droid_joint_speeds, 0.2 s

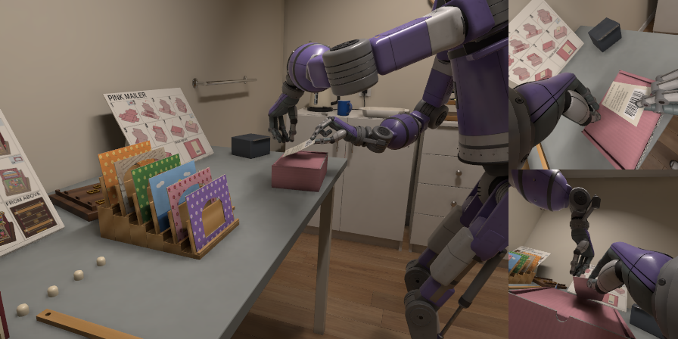R joints 23 34 -58 108 -98 -36 133, 421 11 928, 72 54 -44, 50 5 87, 0, tips 15 42 123, 17 53 125, 6 45 62, -10 43 55. L joints 81 39 -74 103 56 -72 40, 488 79 940, -21 4 -98, -89 40 21, 6, tips 15 -36 125, 21 -57 126, 4 -57 125, -13 -58 122. Torso joints 489. Base. Camera 169 1139 1146, 36 -89 -27, -93 -38 0

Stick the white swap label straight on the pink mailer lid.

[-0.04, 0.01, -0.08, -0.07, -0.16, -0.10, 0.14, 1.00, 0.000, 0.000, 0.000, 0.000, 0.000, 0.000, 0.000, 0.000, 0.000, 0.000, 0.000, 0.000, 0.00, 0.00, 0.00, 0.00, 0.00, 0.00, 0.00, 0.94, 0.000, 0.000, 0.000, 0.000, 0.000, 0.000, 0.000, 0.000, 0.000, 0.000, 0.000, 0.000, 0.000, 0.000, 0.000, 0.00]
